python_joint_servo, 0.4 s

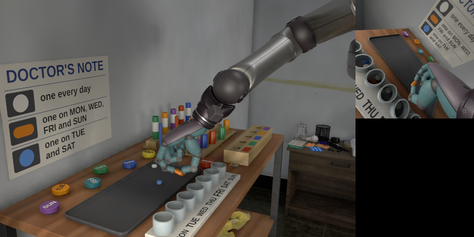R joints 60 106 62 112 26 -55 -108, 503 23 43, 0 0 -100, 100 10 0, 6, tips 18 31 107, 18 60 107, 7 44 65, -10 41 58, -21 40 53. Torso joints 804. Base. Camera 320 747 362, 24 -94 -24, -97 -25 0
arm.servo_j([1.053, 1.856, 1.077, 1.958, 0.446, -0.952, -1.878])
arm.gripper.move(0.006)
arm.move_thumb(0.018, 0.031, 0.107)
arm.move_index(0.018, 0.060, 0.107)
arm.move_middle(0.007, 0.044, 0.065)
arm.move_ring(-0.010, 0.041, 0.058)
arm.move_little(-0.021, 0.040, 0.053)
torso.move(0.804)
base.move(0.000, 0.000, 0.000)

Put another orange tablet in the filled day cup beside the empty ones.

arm.servo_j([1.177, 1.884, 0.969, 2.118, 0.304, -1.014, -1.812])
arm.gripper.move(0.003)
arm.move_thumb(0.017, 0.033, 0.105)
arm.move_index(0.019, 0.057, 0.106)
arm.move_middle(0.007, 0.045, 0.064)
arm.move_little(-0.021, 0.041, 0.053)
